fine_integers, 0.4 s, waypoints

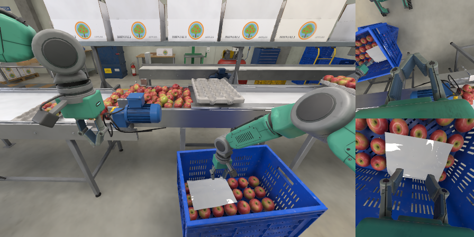R 587 -205 778, -1 0 -100, -11 99 0, 46. L 425 219 1146, 0 0 -100, 1 100 0, 0. Base. Head 0 31. Camera 135 1 1391, 86 0 -52, 0 -100 0
58667,-20467,77812,1653,-31285,32,4601,42516,21904,114562,108,31405,-45,0,0,0,0,9,5394

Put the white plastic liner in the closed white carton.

58764,-20451,62172,1659,-31365,24,4603,42517,21893,114556,106,31411,-39,0,13,1,2,9,5396
